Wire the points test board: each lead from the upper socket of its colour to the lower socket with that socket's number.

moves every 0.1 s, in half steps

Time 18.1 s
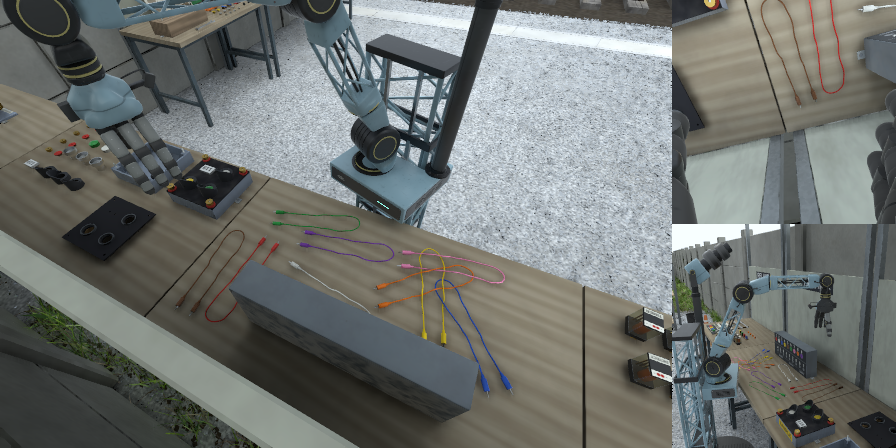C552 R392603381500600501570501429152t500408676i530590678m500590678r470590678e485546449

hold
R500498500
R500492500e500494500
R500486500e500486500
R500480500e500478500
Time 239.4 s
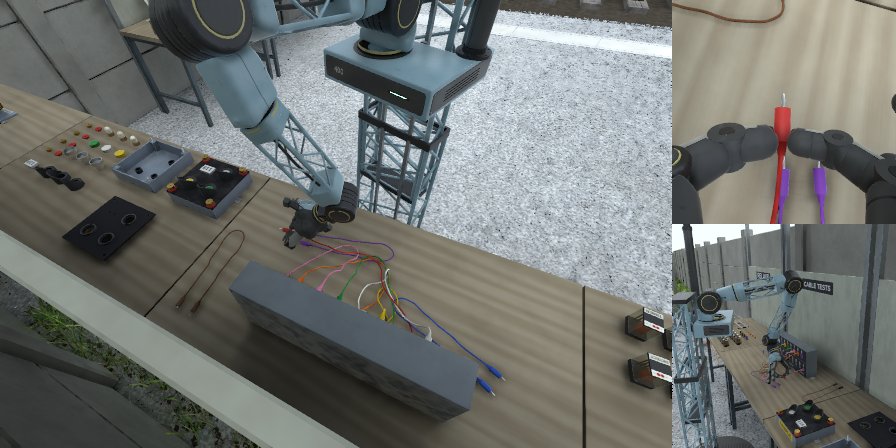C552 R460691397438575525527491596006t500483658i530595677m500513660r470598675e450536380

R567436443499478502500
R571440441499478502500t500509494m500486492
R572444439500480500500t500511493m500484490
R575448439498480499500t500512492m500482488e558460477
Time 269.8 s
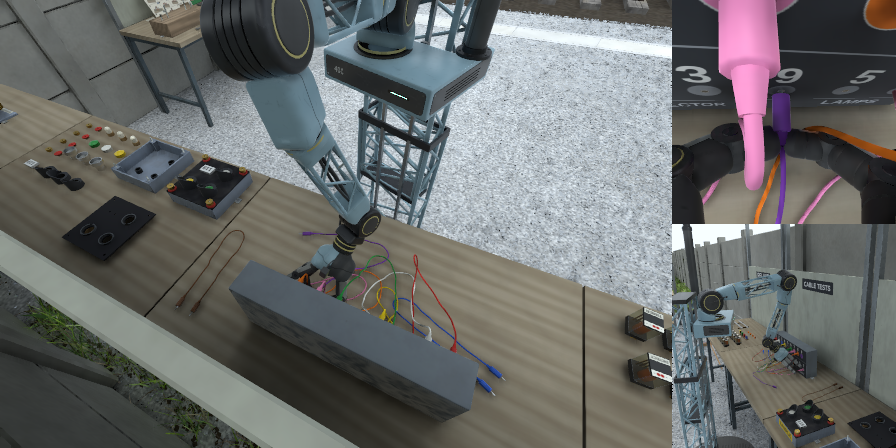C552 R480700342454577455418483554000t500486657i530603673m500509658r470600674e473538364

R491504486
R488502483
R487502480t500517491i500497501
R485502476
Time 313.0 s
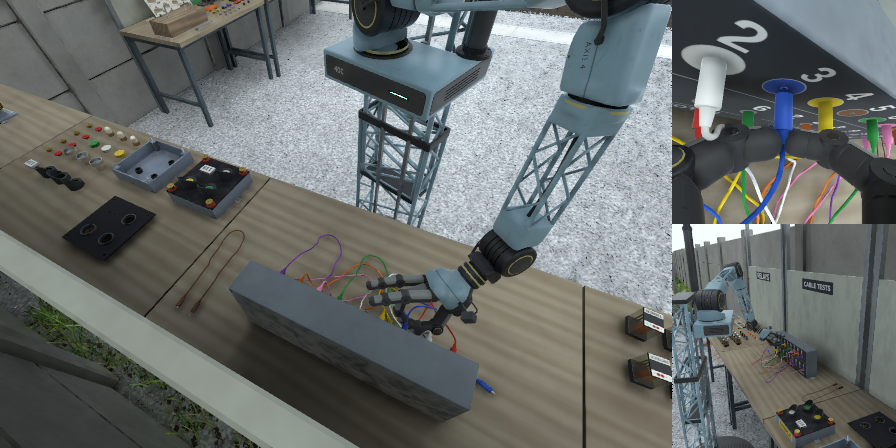C552 R534675315425558467434434535000t500486657i530613667m500509659r470611667e592525369

R489500489t500510494i500492505m500483490r500492505
R487500487t500512493i500492505m500480488r500492505
R485500483t500514492i500492505m500478486r500492505
R485500481t500515491i500492504m500476484r500492504e496508495
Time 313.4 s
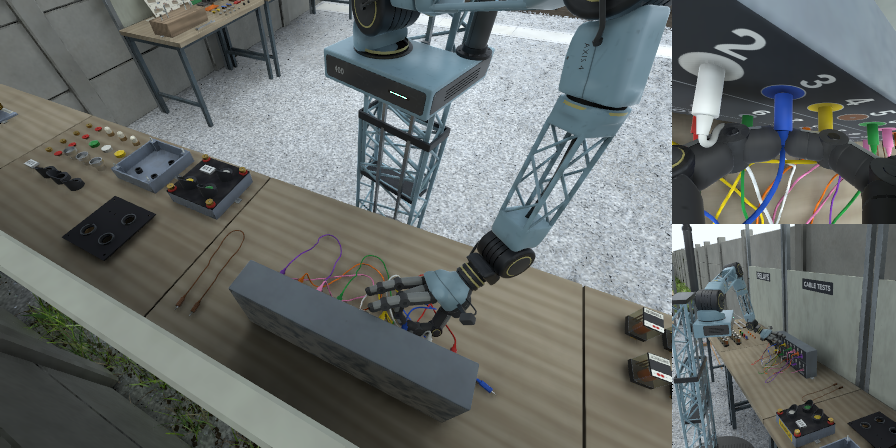C552 R533676313425557467434434534000t500486657i530603672m500509659r470602673e591525369

R485500483t500517490i500495503m500474482
Ri500497501
Ri500497501r500497501
Ri500498501
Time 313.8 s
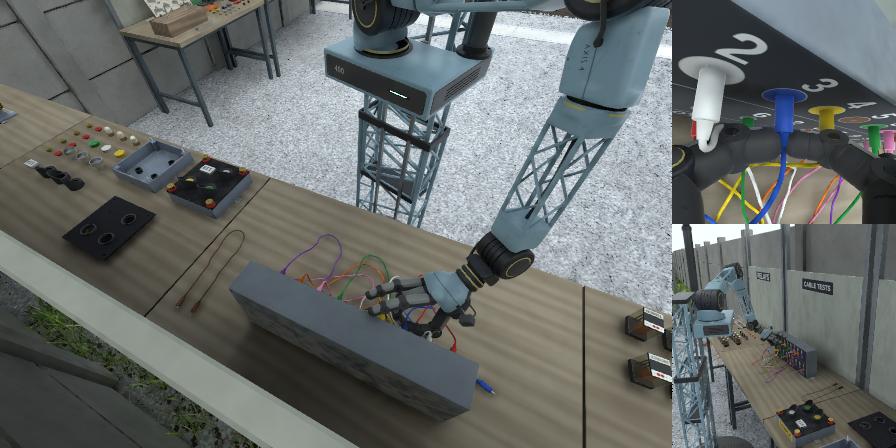C552 R533676313425558467433434534000t500487656i530597675m500509658r470596676e592526369

Ri500497501
Rt500516492m500474484
R490498490t500511494i500506497m500481489r500508496
R495496494t500502499i500511494m500496497r500520489
R498496496t500495502i500524485m500507502r500520489
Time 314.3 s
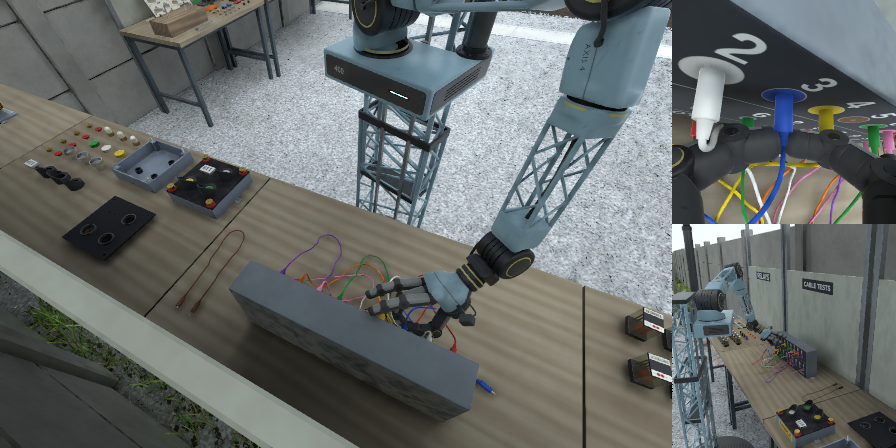C552 R533676313425557467434434534000t500486656i530601674m500509658r470602673e592526369

R498496499t500494502i500521486m500508502r500520487
R499498502t500494502i500516489m500509502r500514489
R501500506t500495502i500509492m500505501r500510492
Rm500501500
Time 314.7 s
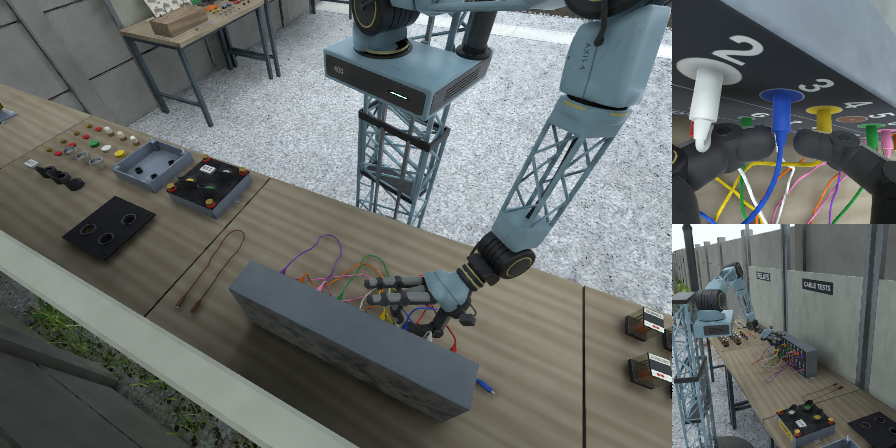C552 R533675313425557467434433535014t500481658i530623659m500518660r470622659e592525369

Rm500499500
Ri500503497
Ri500503497
Ri500503497
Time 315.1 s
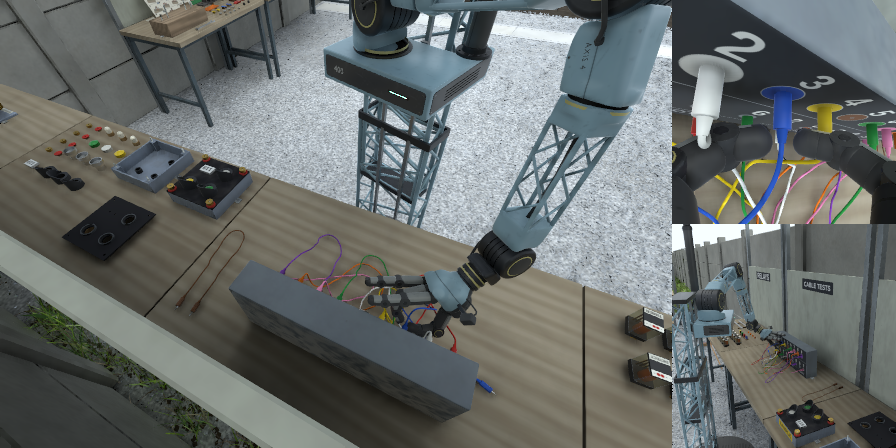C552 R534675314425557467434434535015t500479659i530619662m500517660r470625657e592525369

R503496502t500501500
R515478514502496497500i500503497
R529454525503490492500i500506494
R538426526506484489500i500507494
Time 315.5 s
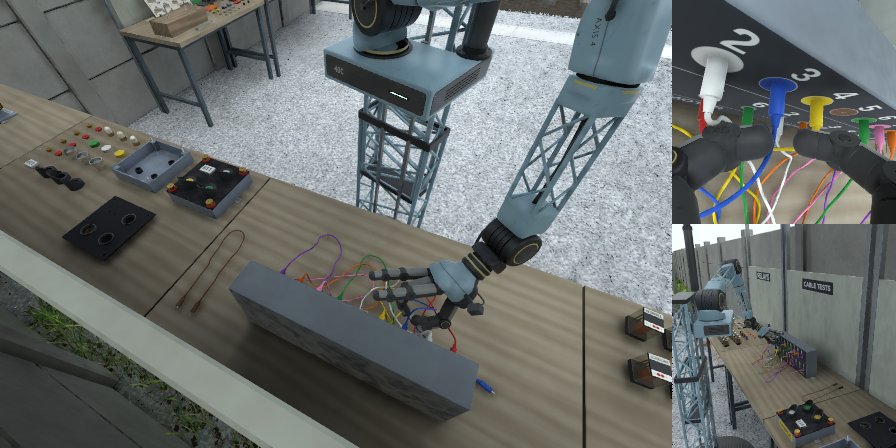C552 R538669317429561464430435530014t500480658i530618663m500517660r470625657e593519372

R541408519508482486500t500499499m500502500e485386549
R540400503508482486500t500496499m500505500e473380552
R542398494508482486500e458384551
R547400485511480486500t500497500e446392547
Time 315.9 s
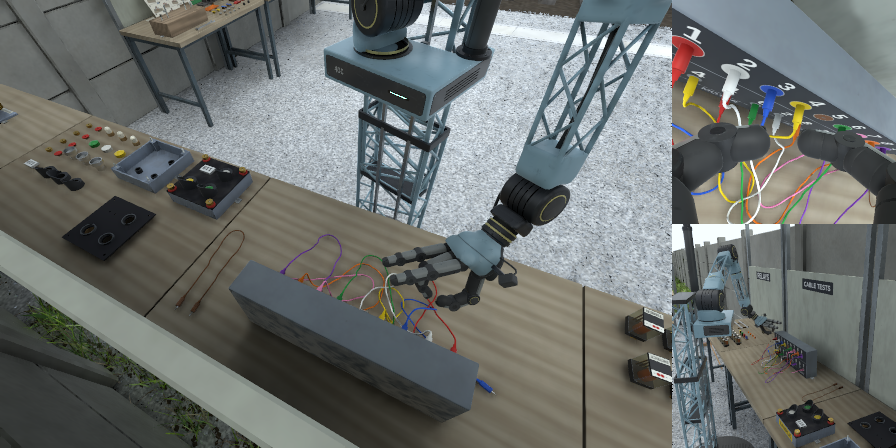C552 R548648317441570459420442515021t500477658i530624658m500521660r470625657e588494383

R550406478511478486500
R557414465512476484500
R561424456515476484500
R567442445516474482500
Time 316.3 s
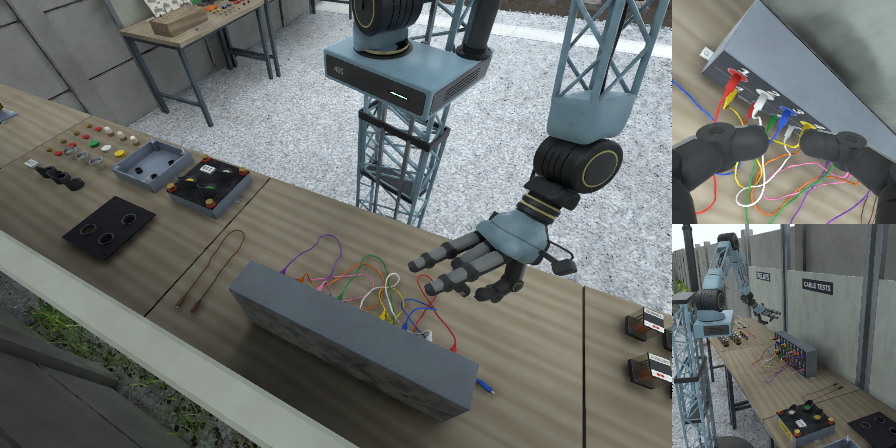C552 R561631310457580457413450495023t500476658i530624658m500522660r470625657e574476391

R567460438518472483500
R568486434521470483500e435502470
R568508431521470483500
R565536434519470485500
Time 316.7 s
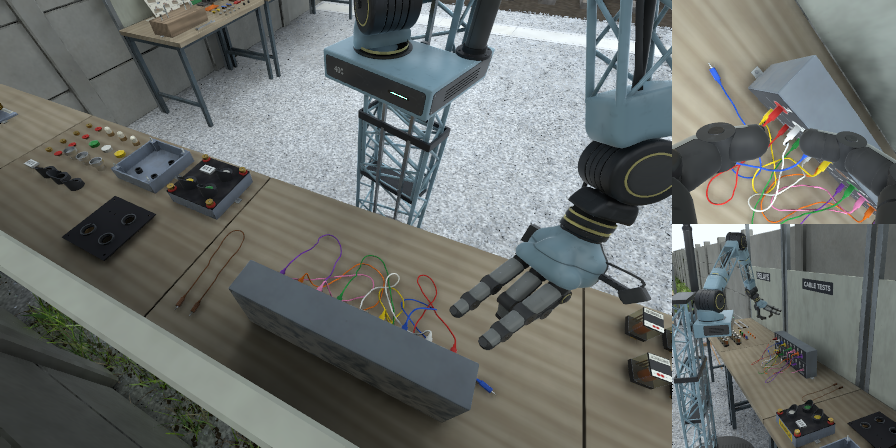C552 R576629296475589463413462469023t500476658i530624658m500522660r470625657e560475386

R560556438519472485500
R552574442520472487500
R545586448519474489500e451598419
R536598460519476489500e459606426
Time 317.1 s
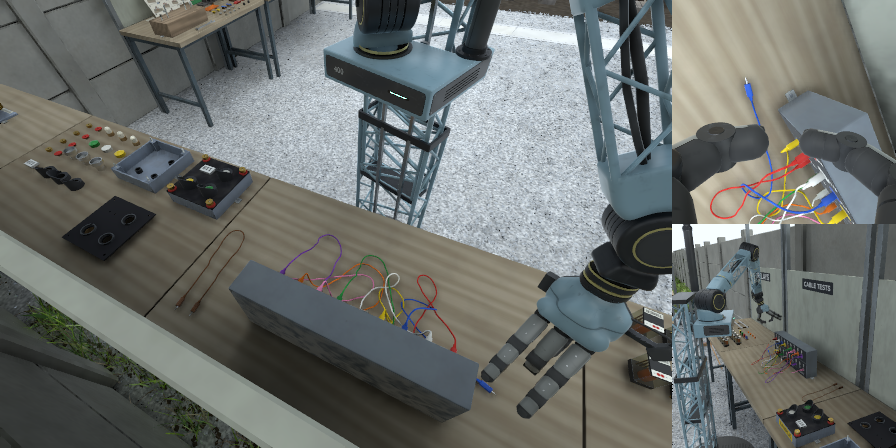C552 R587645285488595473418475448023t500476658i530624658m500522660r470625657e548492369

R530604468517478491500e464612432
R521610476516480492500e471614440
R515612484515480494500
R510614490514482495500
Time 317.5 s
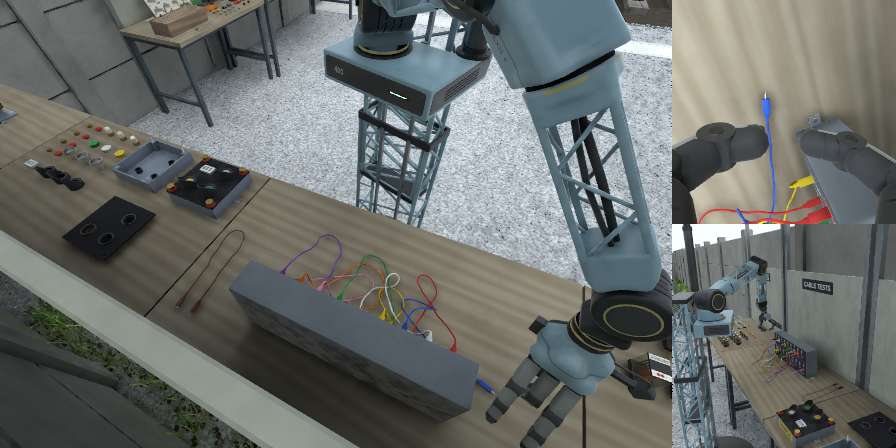C552 R592667280495599484427486433023t500476658i530624658m500522660r470625657e542516356

R502614497514484495500
R494614505514484495500e479606471
R487610513512484497500
R485600519511486499500
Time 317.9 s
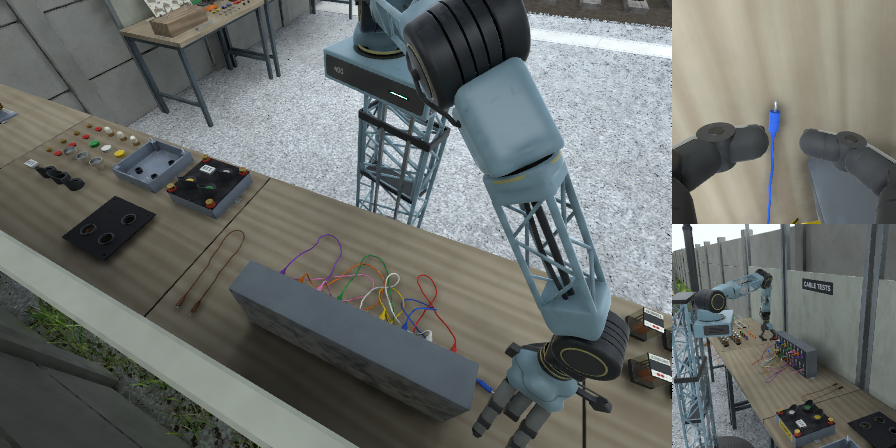C552 R591691282498600494435494424023t500476658i530624658m500522660r470625657e538539350

R480586523508488499500
R475566523507490498500
R477546523506492499500e485534496
R486524515e496514499
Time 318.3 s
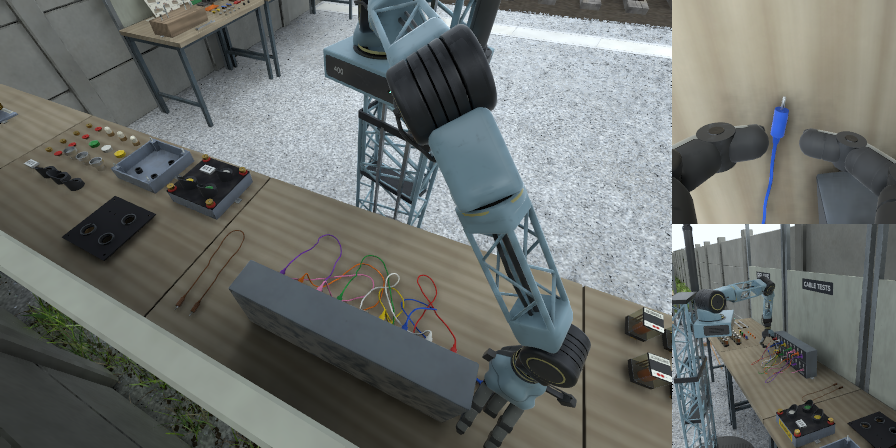C552 R587704286499600499441499420023t500476658i530624658m500522660r470625657e533552348

Re498506499
R499500502500500500500
hold
R499500502500498500500
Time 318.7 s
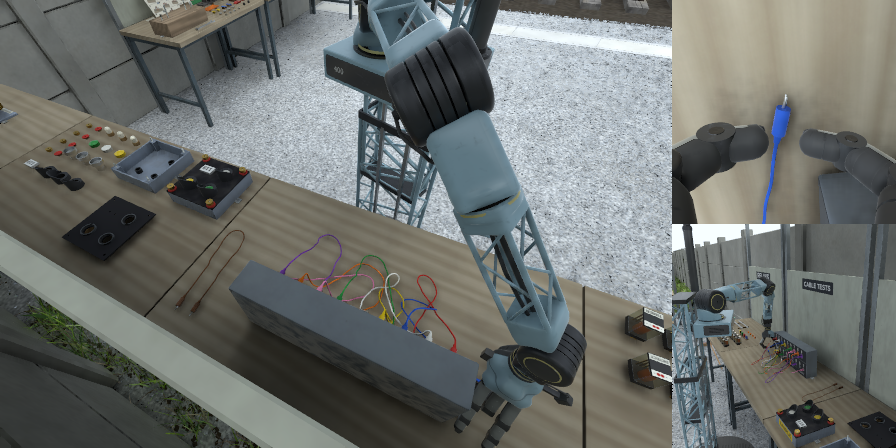C552 R586704286499600499441499419023t500476658i530624658m500522660r470625657e533553348

R500506503500492500500
R498512506500484500500e498510499
R495518506500482500500e500510500
R494518505500486500500
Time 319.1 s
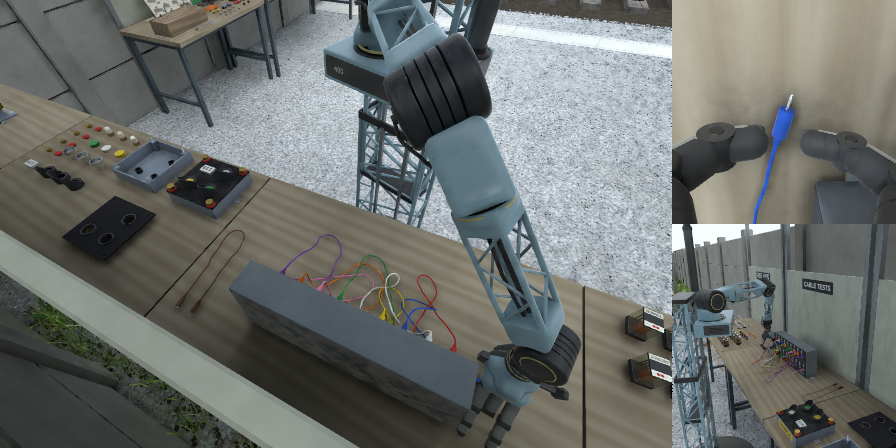C552 R586707287499600500450499414023t500476658i530624658m500522660r470625657e533554348

R496520505500492500500
R498520503
R499518502
R500514500t500503500m500498500
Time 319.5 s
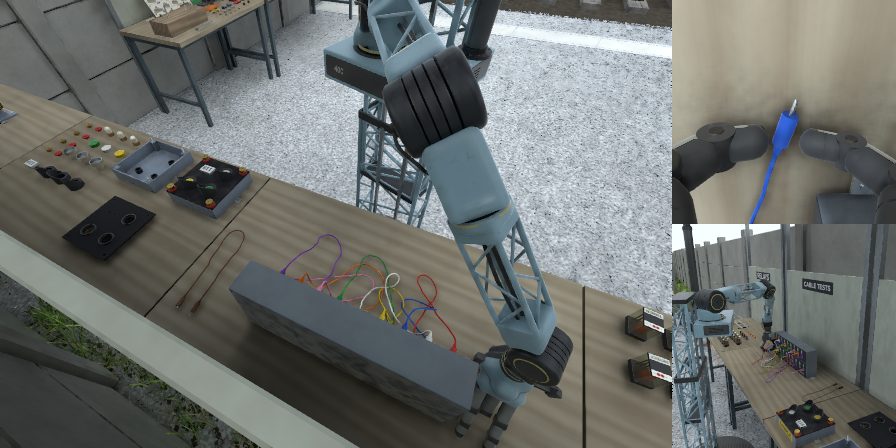C552 R586711288499600500452499412023t500476658i530624658m500522660r470625657e532558348

R500510500t500506500m500495500
R500508500
Rm500495500
Rt500503500m500495500
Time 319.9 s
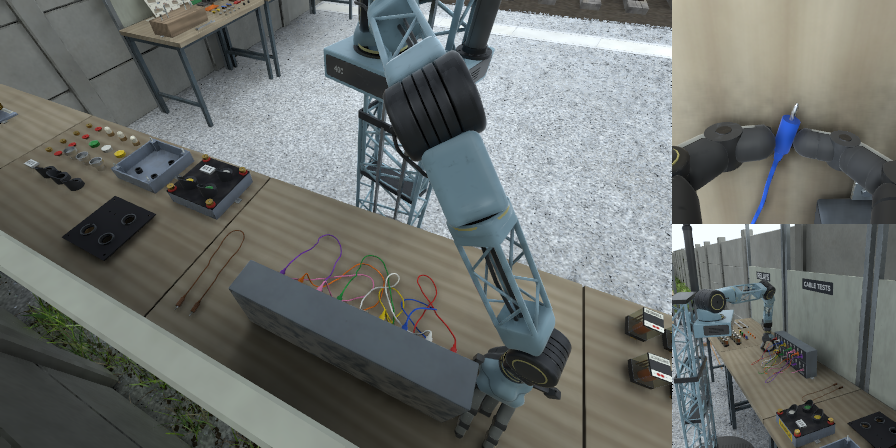C552 R586712288499600500452499412012t500481658i530624658m500517660r470625657e533559348

Rm500495500
Rt500500499m500496498
Rt500506496i500497502m500488493r500497503
Rt500512492i500494505m500480486r500493506
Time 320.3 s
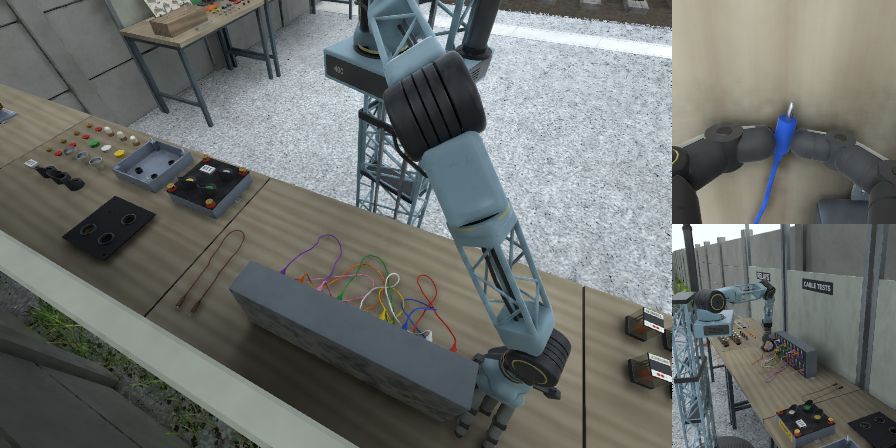C552 R586713288499600500452499412008t500482657i530622660m500514659r470624658e533559348

Rt500514492i500490508m500478486r500493506
R499498502t500515492i500491507m500478487r500492506
R500492503i500492506r500492506
R500484503i500493505r500492506
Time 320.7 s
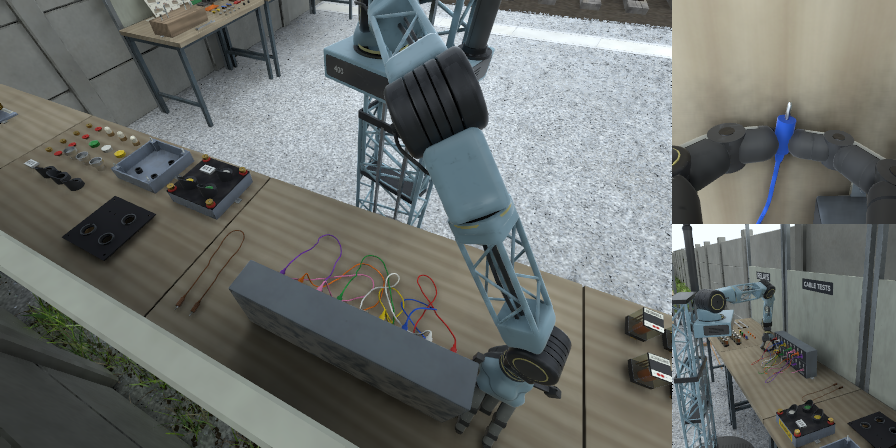C552 R586711288499600499452498412006t500484657i530612667m500513659r470614665e533558348

R502474501m500477486r500492505
R500464500t500514492i500498501r500492505
R500454500r500492505e493462502
R499452502r500492505e496460502
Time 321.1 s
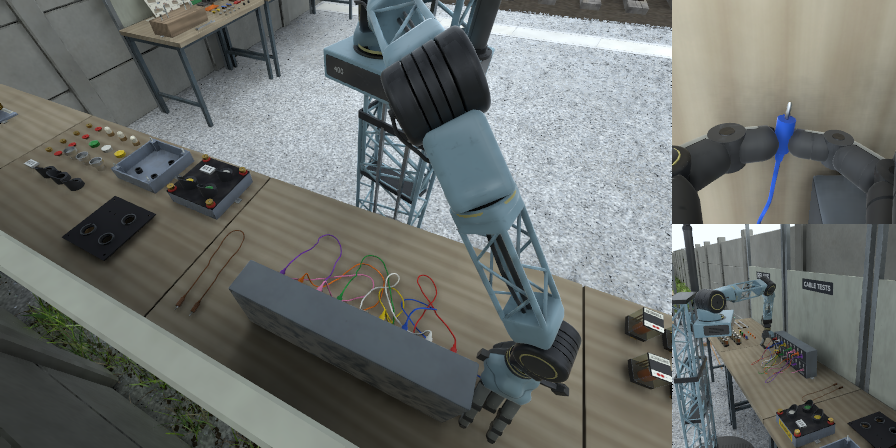C552 R586703288499600499452499412006t500484657i530603673m500513659r470605671e531552348

R500466500r500492504
hold
hold
Ri500505497r500496502
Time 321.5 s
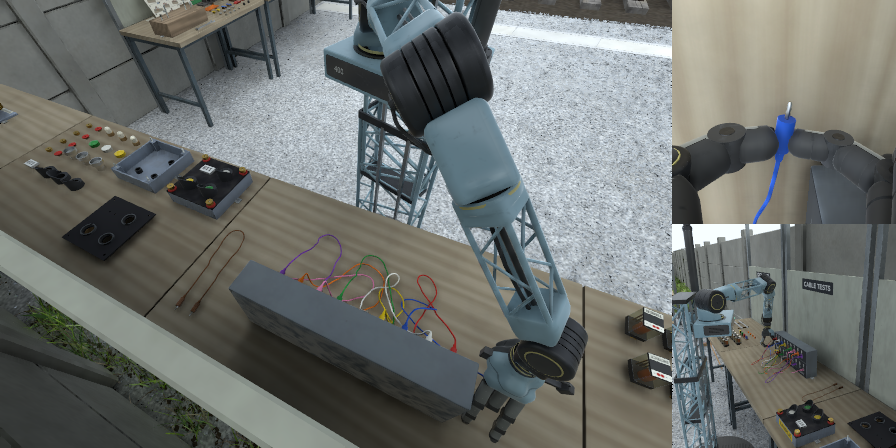C552 R586701288499600499452499412006t500484657i530603674m500513659r470598675e531549348

R502498504
R511496519500502500500
R524494538500506500500
R542496557500506500500
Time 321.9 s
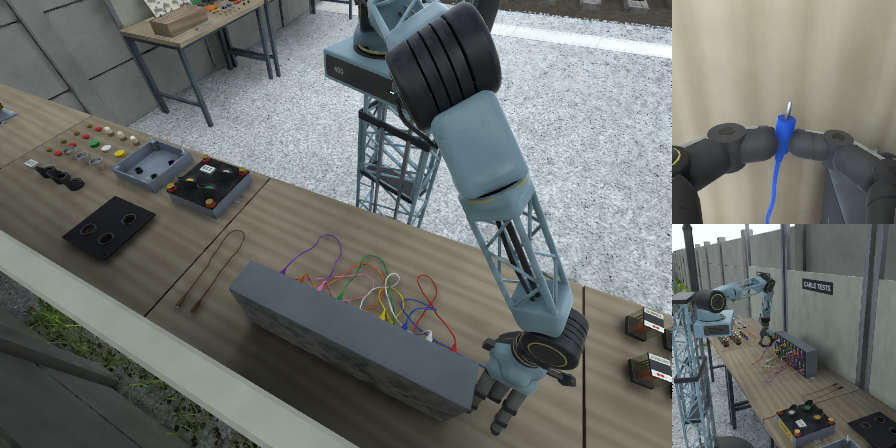C552 R589700293499600499449499414006t500484657i530607671m500513659r470595676e532546349

R552496567500506500500e545464507
R550494566500506500500e550464508
R545492560502506501500e544470508
R535500547502506501500
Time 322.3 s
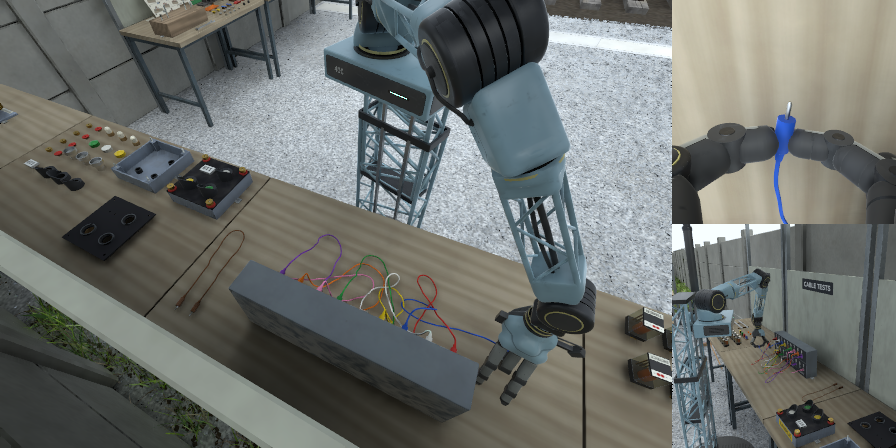C552 R599699307499600499446499416006t500484657i530608671m500513659r470595676e542539350

R522512534
R512512517501502498500
hold
hold
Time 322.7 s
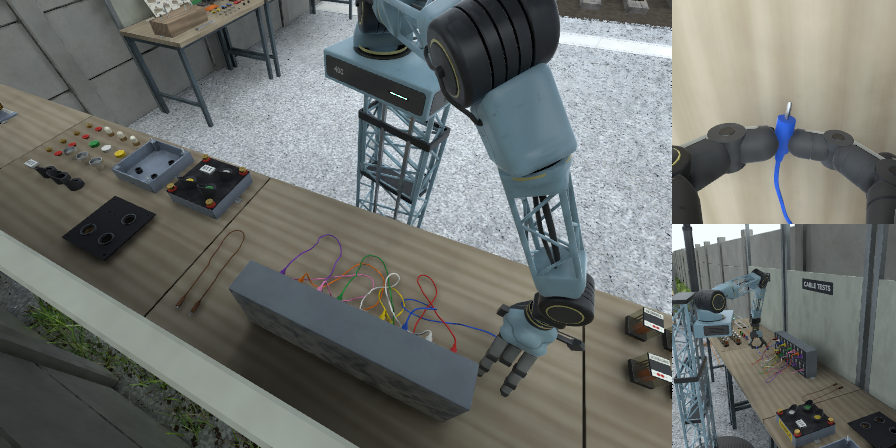C552 R602701310499600500444499417006t500484657i530608671m500513659r470595676e545539350

hold
R499522502
R499542502
R499544502
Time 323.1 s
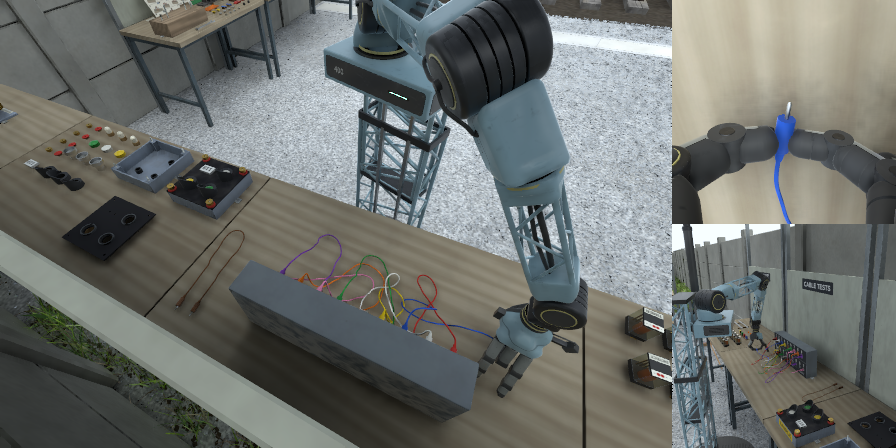C552 R601706310499600500444500417006t500484657i530608671m500513659r470595676e545543350

R501530498t500511494m500483490
R500516500t500504498m500493497
Rt500499500m500499500
Rm500500499
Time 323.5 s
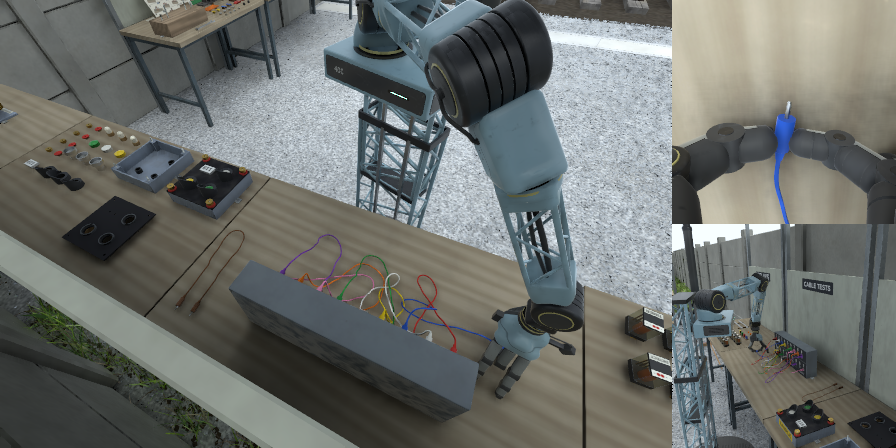C552 R602709310498600499444499417008t500482657i530608671m500514660r470596676e547546350

Rt500499499m500500499
Rt500499499m500500499
Rt500497499m500502499
Rt500493501i500506496m500507500r500506497
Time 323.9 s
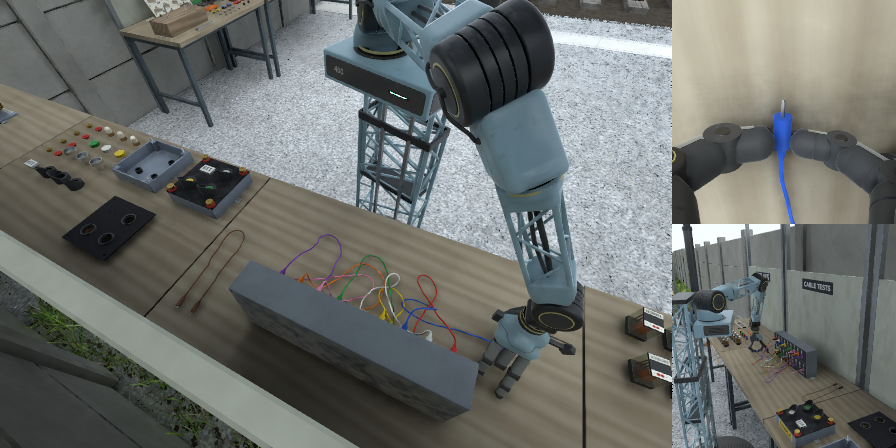C552 R602709310498600499444498417012t500480657i530608671m500515659r470596676e547546350

Rt500493501i500507495m500508501r500521488
Rt500496501m500506501r500521487
Ri500511491r500521485
hold
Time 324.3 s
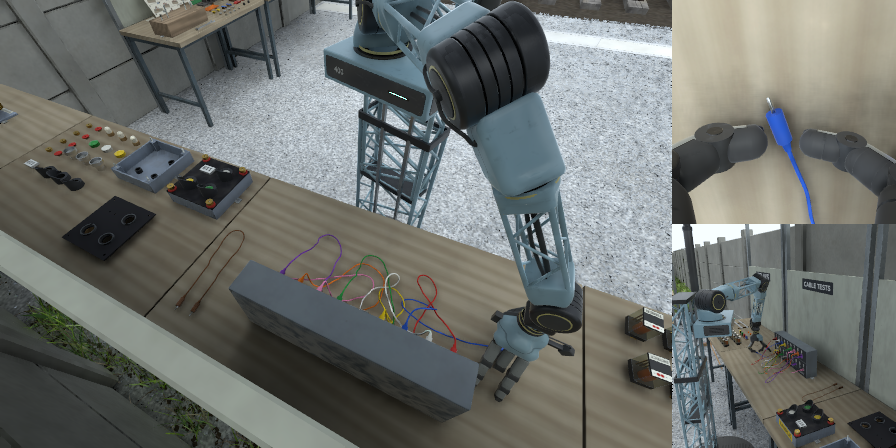C552 R601710310499600500444499417023t500475657i530615665m500522660r470619662e546547349

Ri500509493r500508493
Ri500509492
Ri500505496
Ri500504496r500501499
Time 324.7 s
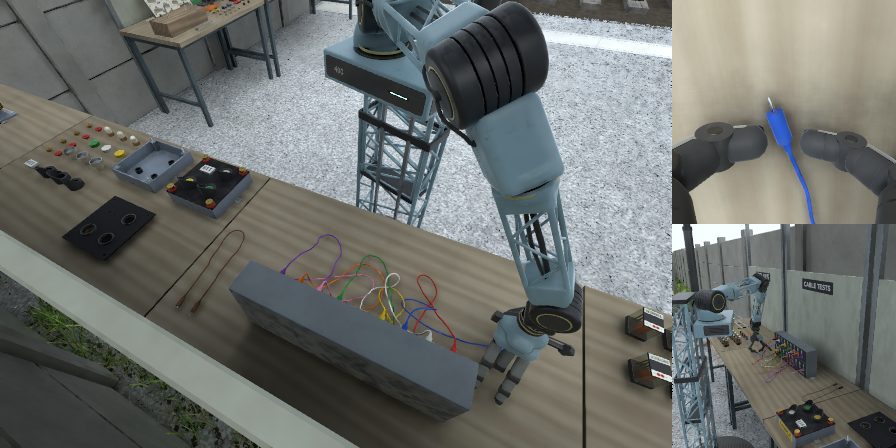C552 R601709310499600500444500417024t500475658i530623658m500522660r470624657e546547349

hold
R499496502
R499492502e509490502
R500484500e508482503
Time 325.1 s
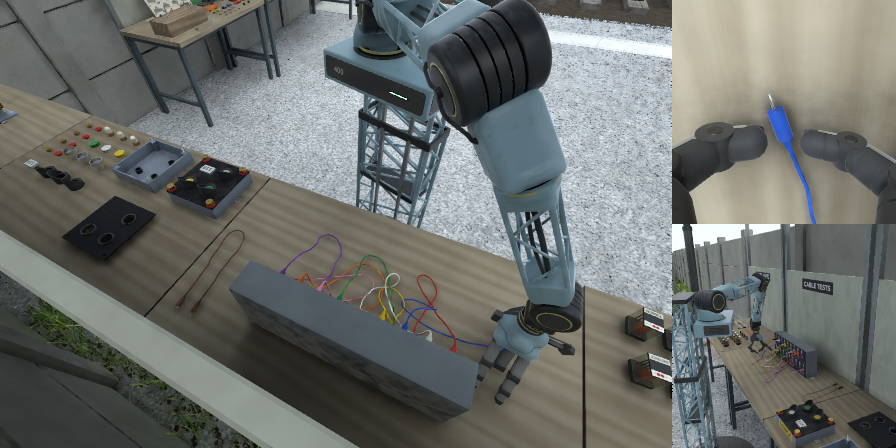C552 R601708310499600500444500417024t500475658i530625657m500522660r470624657e546546350

R500474500e498476503
R499464502
R499460502
R500472500
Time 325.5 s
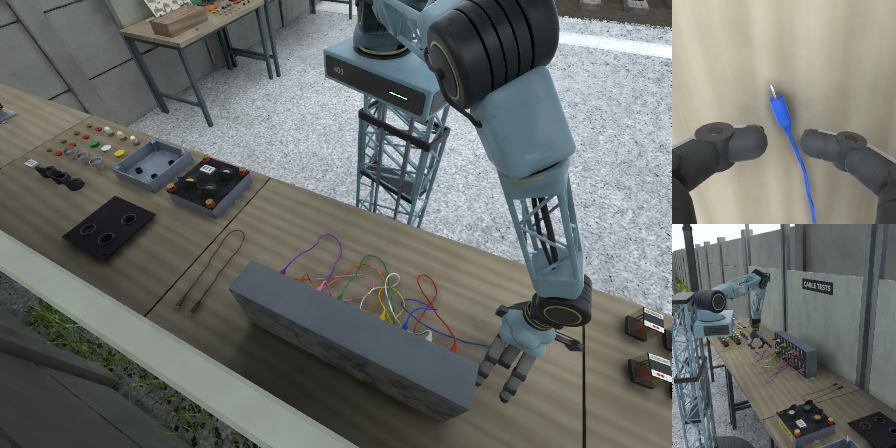C552 R601701310499600500444499417024t500475658i530625657m500522660r470624657e545540350

hold
R500500500500500500500
hold
R499498502
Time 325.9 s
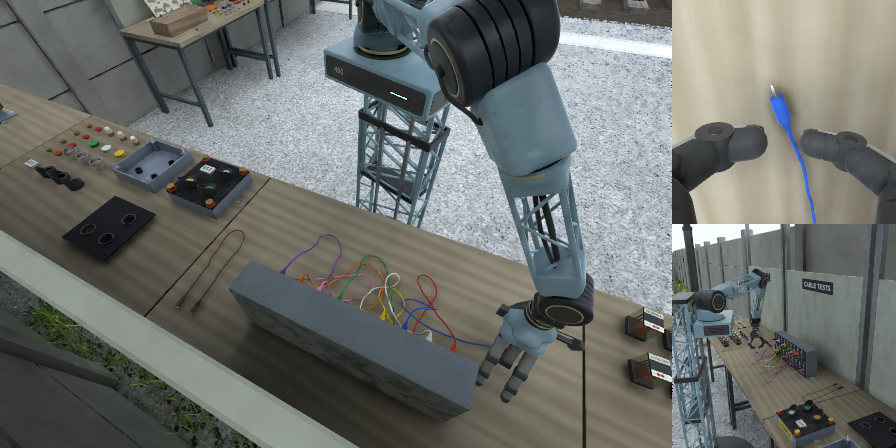C552 R602701310499600500444499417024t500475658i530625657m500522660r470624657e545539350

R490496500495496496500
R483492499492492491500
R480492500488486486500
R482496504485482481500
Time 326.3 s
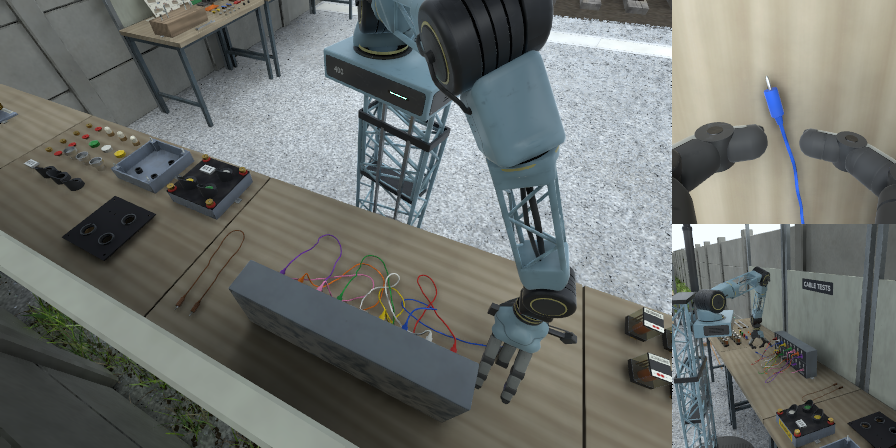C552 R598700310507600493451497413024t500475658i530625657m500522660r470624657e542535351

R486498505483480477500
R486496505482480474500
R484498505485480473500
R485498503486478472500
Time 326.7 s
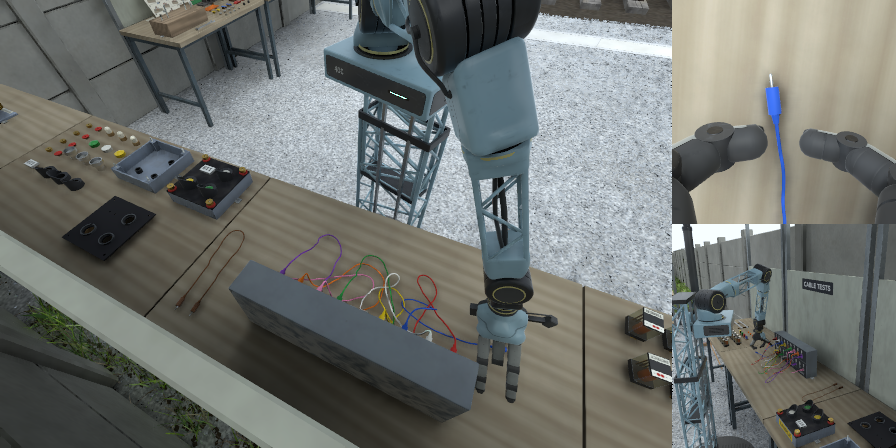C552 R596699310527595484464495407024t500475658i530625657m500522660r470624657e537530352

R488500503486478472500
R488502503488480473500e451516495
R488504503489480471500e410538492
R484508501489480471500e396550494
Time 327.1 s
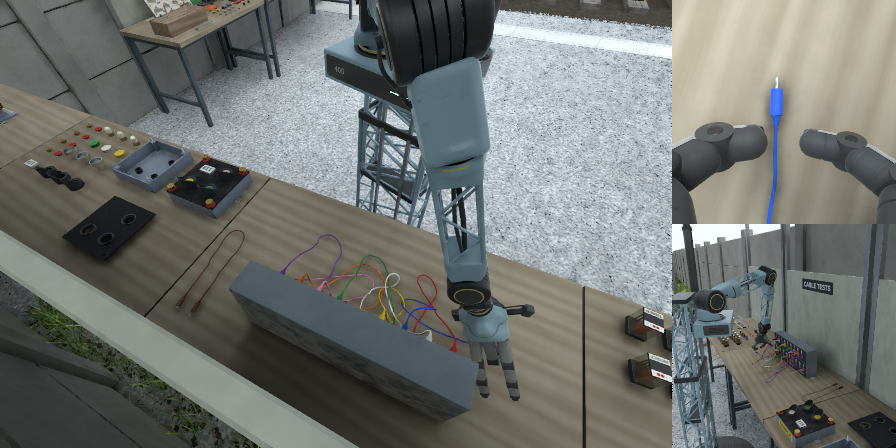C552 R594699311548586483478492403024t500475658i530625657m500522660r470624657e526533351

R488508499491480473500e414550497
R493512500494484475500e441548498
R496514499496486479500e467542497
R494516501497490485500
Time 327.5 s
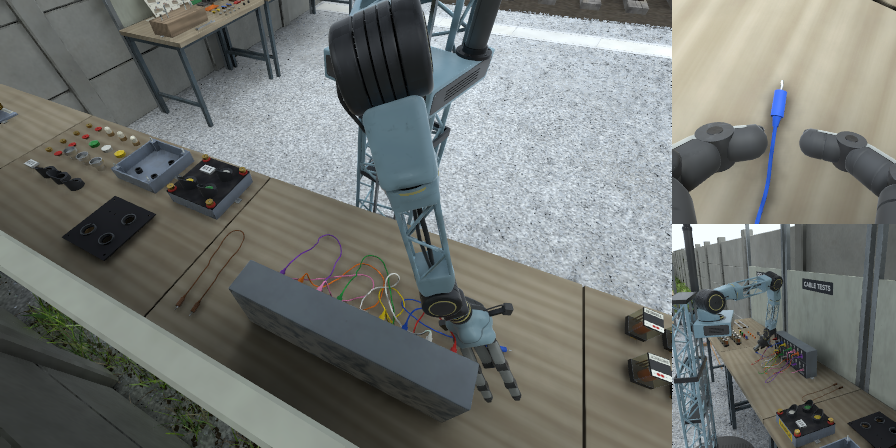C552 R593702311563576486489491401024t500475658i530625657m500522660r470624657e514542350

R497510500499494492500
hold
hold
hold
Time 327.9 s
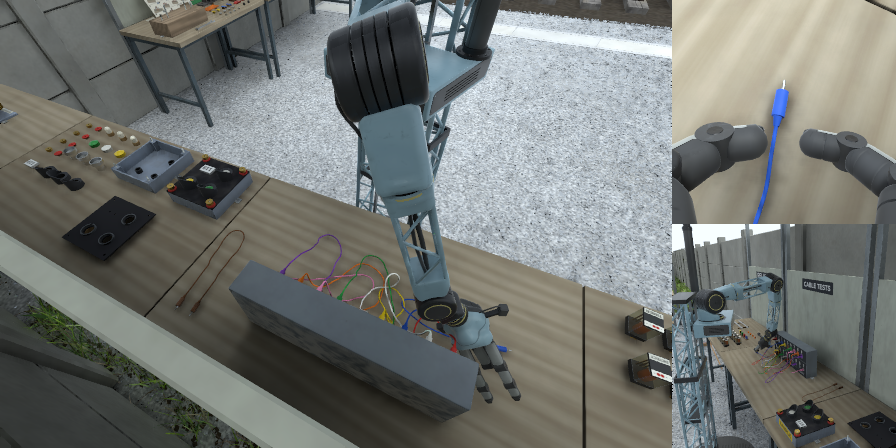C552 R593703311565575487490491401024t500475658i530625657m500522660r470624657e513545350

hold
hold
R512506501
R524514501
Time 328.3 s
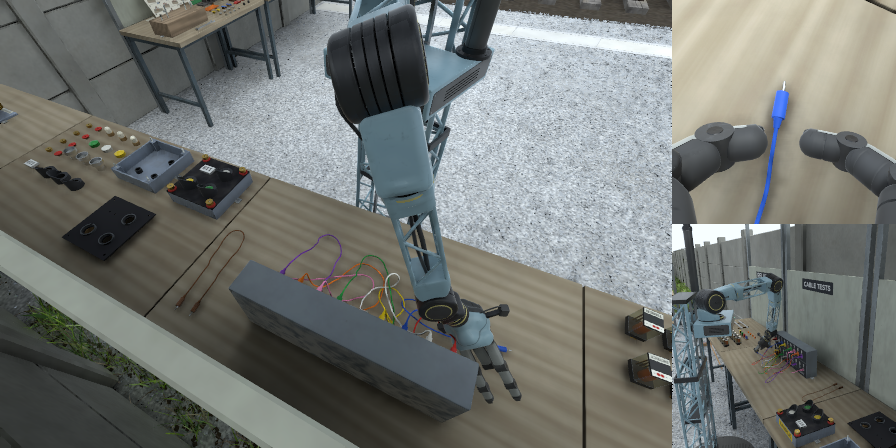C552 R595704311565575487490491401024t500475658i530625657m500522660r470624657e513545350

R530520500
R528520499
R520520500
R512520501498500499500
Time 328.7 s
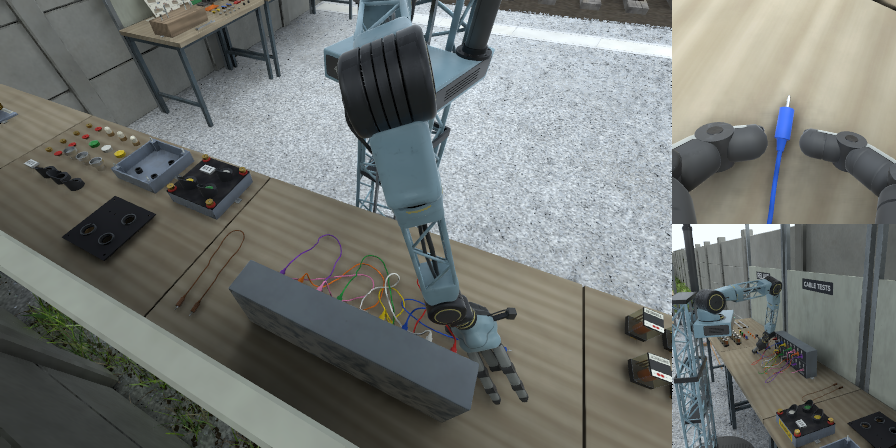C552 R600708311565575487490491401024t500475658i530625657m500522660r470624657e516551349

R504518501
R500514500t500502500m500499500
R498510499t500505500m500495500
R498508499
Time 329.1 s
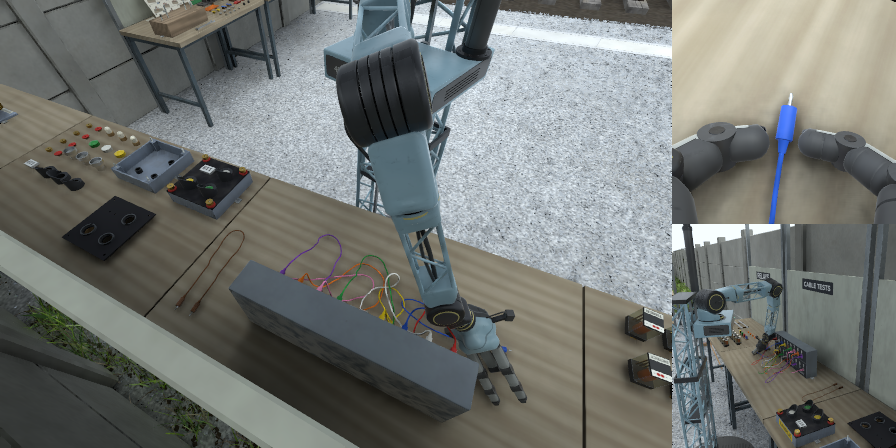C552 R600711311566574486490490401019t500478657i530625657m500520660r470625657e516554349

Rt500504500m500495500
Rt500503500m500495500
Rm500495500
Rt500503500m500495500
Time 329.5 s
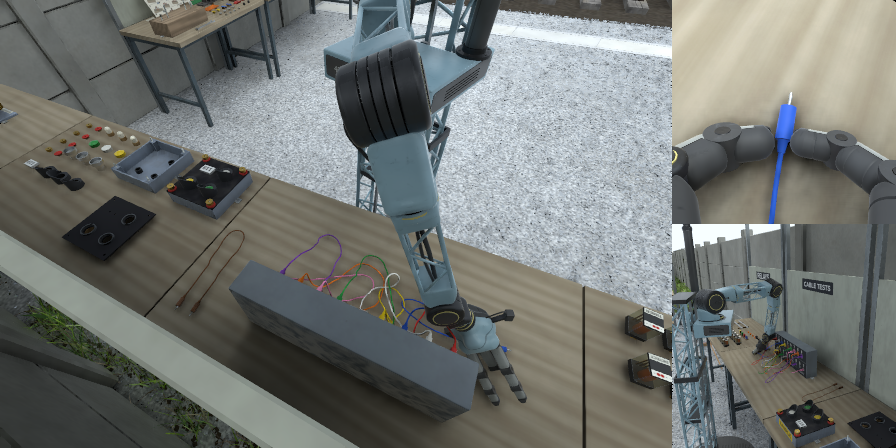C552 R600711311566574486491490401010t500481657i530625657m500514660r470625656e515555349

Rt500503500m500495500
Rt500504500m500501500
Rt500499501m500499500
R500500500t500505497i500496503m500490494r500497503
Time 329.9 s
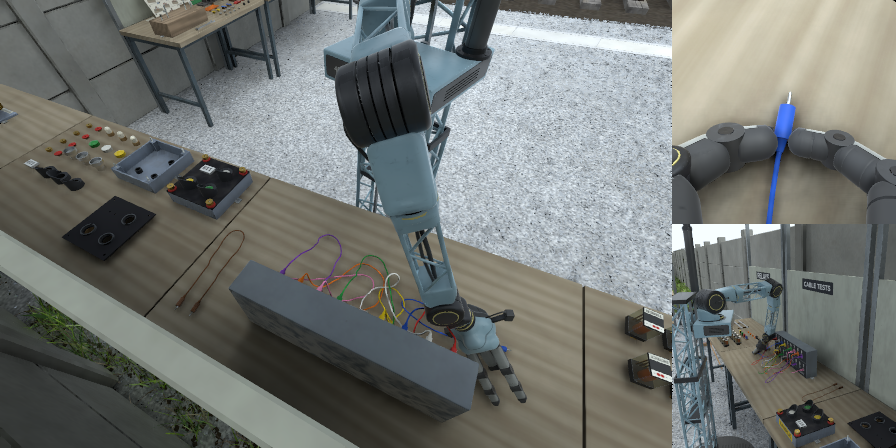C552 R600711311566574486490490401007t500483658i530625657m500513660r470625656e515555349

R499494502t500510494i500493506m500480488r500494505
R496484502t500515491i500493506m500475483r500493506
R493474502i500492506r500492506
R490466500i500492506m500476485r500492506e503462502
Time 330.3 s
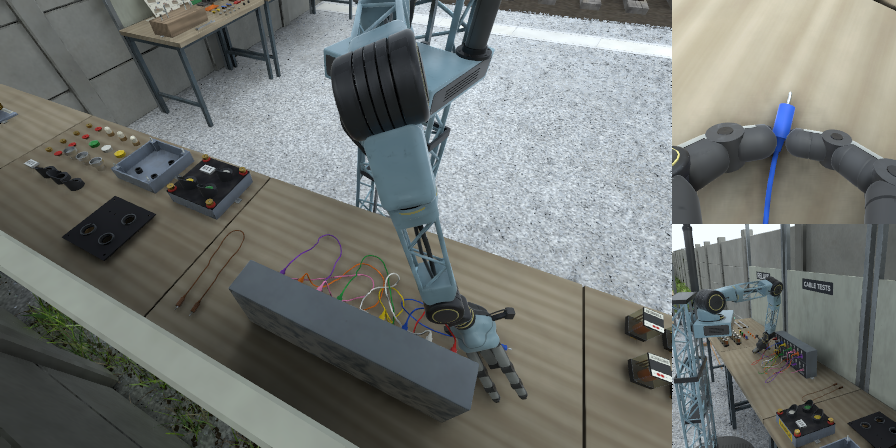C552 R599707311566574486490490401006t500482658i530616664m500511660r470617663e514552349

R489458501t500512492i500492506m500482489r500492506
R489454501t500509494i500492505m500487493r500492505
R492472504t500509495i500492505m500488494r500492505
R497490500i500492505r500492505
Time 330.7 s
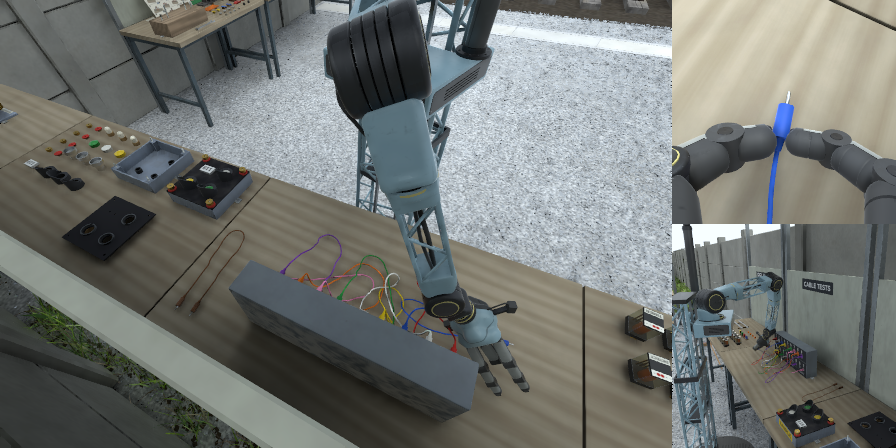C552 R597700311566574486490490401006t500482658i530607670m500512660r470608669e513544350

Ri500492505r500492505
R500500500t500508495i500492504r500492505
Ri500493504r500491504
Ri500494503r500492504
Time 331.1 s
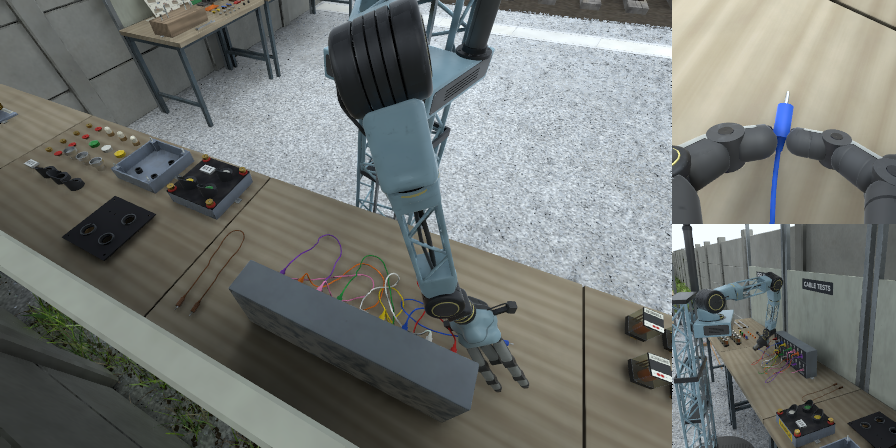C552 R597700311566574486490490401006t500482658i530598675m500512661r470598674e514544350

Re478506503
Re454522505
Re444524507
Re446524509
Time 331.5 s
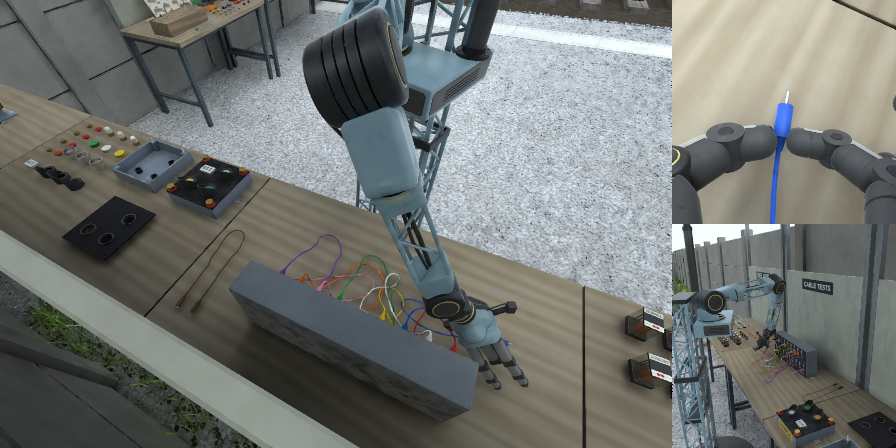C552 R597700311566574486490490401006t500482658i530595676m500512661r470595676e506547351

Re454526508
Re458522508
Re464522508
Re470520507
